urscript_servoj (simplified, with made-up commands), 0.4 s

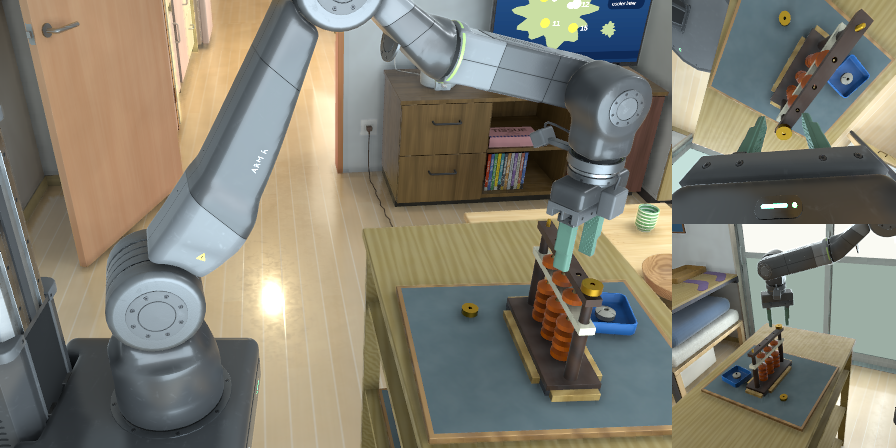R joints -15 39 67 0 74 66, 622 87 1033, 0 0 -100, 77 63 0, 51. Torso joints 458. Base. Camera 285 -685 1534, 1 86 -51, 100 -1 0
servoj([-0.2687, 0.6779, 1.1709, -0.0008, 1.2921, 1.1523])
rq_move(137)
set_torso([0.458])
set_base([0.000, 0.000, 0.0000])

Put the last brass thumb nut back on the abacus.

servoj([-0.3946, 0.6184, 1.2584, 0.0044, 1.2651, 0.5003])
set_base([0.000, 0.000, -0.0002])
